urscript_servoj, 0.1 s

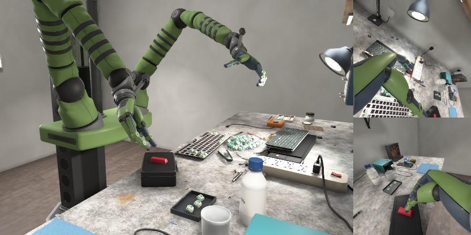R joints 16 13 9 136 58 -47 2, 577 -390 101, 59 10 -80, 21 -98 3, 11, tips 16 22 147, 15 62 144, 6 34 81. L joints -4 26 6 95 32 24 27, 709 33 280, 3 -91 -42, -87 -23 43, 118, tips 15 27 141, 23 -110 144, 6 -110 144. Torso joints 336. Camera 1005 -985 345, -48 85 -22, 87 50 1
servoj([0.2793, 0.2201, 0.1515, 2.3745, 1.0182, -0.8118, 0.0412]) # right
rq_move(231) # right
set_thumb([0.016, 0.022, 0.147]) # right
set_index([0.015, 0.062, 0.144]) # right
set_middle([0.006, 0.034, 0.081]) # right
servoj([-0.0753, 0.4499, 0.1072, 1.6659, 0.5569, 0.4213, 0.4633]) # left
rq_move(0) # left
set_thumb([0.015, 0.027, 0.141]) # left
set_index([0.023, -0.110, 0.144]) # left
set_middle([0.006, -0.110, 0.144]) # left
set_torso([0.336])

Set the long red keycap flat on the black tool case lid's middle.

servoj([0.3108, 0.1201, 0.1201, 2.3605, 1.0560, -0.7110, -0.0647]) # right
rq_move(233) # right
set_thumb([0.015, 0.019, 0.145]) # right
set_index([0.015, 0.063, 0.144]) # right
set_middle([0.006, 0.034, 0.082]) # right
